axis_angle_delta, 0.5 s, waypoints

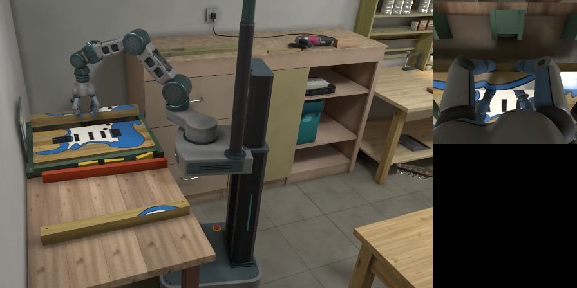R 579 -287 927, 0 0 -100, -85 52 0, 61, tips 0 -39 156, 39 0 157, 0 41 157, -41 0 157. Base. Camera 286 1529 1770, -17 -86 -49, -99 16 6

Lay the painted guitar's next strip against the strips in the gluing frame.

position: 0.1 0.1 -2.4; rotation: 0.61 -0.75 -0.25 1.8; gripper: 4.6; thumb: 0.0 2.4 -0.9; index: -3.9 0.1 -1.9; middle: -0.1 -3.9 -1.9; ring: 3.9 0.1 -1.9
base: 0.0 0.0 0.0
